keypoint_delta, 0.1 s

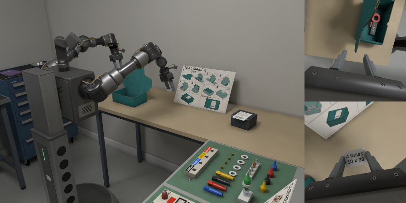R 114 596 1753, 32 95 -3, 47 -19 -86, 57. L -292 527 2118, 21 96 -21, -63 -3 -78, 48. Base. Camera 1607, -1 37 93, 100 3 0

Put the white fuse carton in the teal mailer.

R449496526503497500498504519 L500500500
